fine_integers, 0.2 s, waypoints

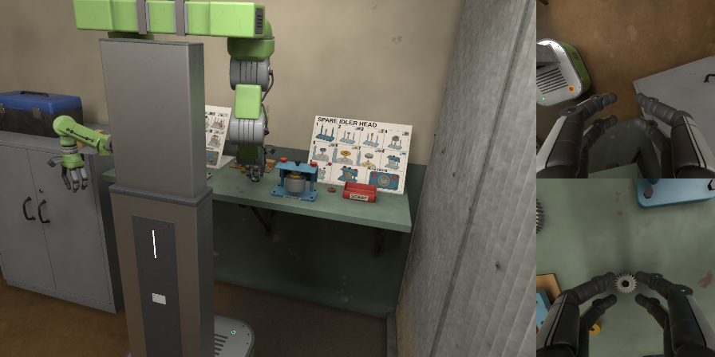R 458 -105 30, 0 0 -100, -100 9 0, 26, tips 18 -21 146, 18 21 146, -18 21 146, -18 -21 146. L 146 572 -12, 0 0 -100, 34 94 0, 24, tips 19 20 146, 18 -20 147, -18 -20 147, -18 19 147. Base. Camera -989 -559 626, 89 25 -37, 28 -96 4
45783,-10518,2973,21209,-23129,11,2617,1832,-2107,14638,1842,2111,14646,-1842,2115,14638,-1842,-2109,14635,14589,57167,-1183,5494,30917,-2,2355,1869,1977,14641,1842,-1978,14656,-1842,-1955,14658,-1842,1932,14680,0,0,0

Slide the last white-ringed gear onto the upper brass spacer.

45699,-10564,1619,21212,-23145,24,1570,1833,-1307,14638,1842,1311,14646,-1842,1315,14638,-1842,-1309,14635,14590,57161,-1179,5493,30918,15,2337,1788,1995,14663,1842,-1989,14643,-1842,-1974,14689,-1842,1968,14710,9,20,1
